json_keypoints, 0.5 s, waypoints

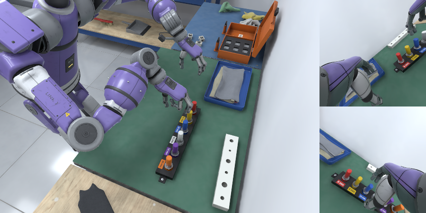R 482 25 130, 7 1 -100, 100 0 7, 60, tips 15 9 124, 24 85 126, 6 85 126, -10 40 66. L 461 269 128, 7 -1 -100, -99 13 -7, 72, tips 15 -4 124, 24 -91 125, 6 -90 125, -10 -40 66. Base. Camera 648 -516 731, -27 63 -73, 92 40 0
{"right": {"points": [474.0, 24.0, 249.2, 442.3, 24.5, 126.7, 522.4, 24.9, 132.3], "thumb": [14.8, 9.5, 124.3], "index": [24.0, 84.6, 125.7], "middle": [6.2, 84.9, 125.7], "ring": [-9.9, 40.4, 65.9]}, "left": {"points": [452.1, 269.9, 247.8, 415.5, 275.1, 124.8, 506.3, 263.5, 131.5], "thumb": [14.9, -3.6, 124.5], "index": [23.7, -90.5, 125.1], "middle": [6.4, -90.2, 125.4], "ring": [-9.9, -40.3, 65.8]}, "base": [0.0, 0.0, 0.000]}

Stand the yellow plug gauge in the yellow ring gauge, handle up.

{"right": {"points": [446.4, -3.9, 252.7, 406.5, -4.4, 129.4, 504.0, -3.8, 136.6], "thumb": [14.7, 0.4, 124.3], "index": [24.0, 93.3, 125.8], "middle": [6.2, 93.4, 125.7], "ring": [-9.9, 40.4, 66.0]}, "left": {"points": [425.1, 285.1, 252.8, 378.0, 287.2, 129.4, 488.4, 282.0, 136.9], "thumb": [14.8, 6.1, 124.5], "index": [23.8, -99.4, 125.2], "middle": [6.4, -99.9, 125.4], "ring": [-9.9, -40.7, 65.5]}, "base": [0.0, 0.2, 0.000]}
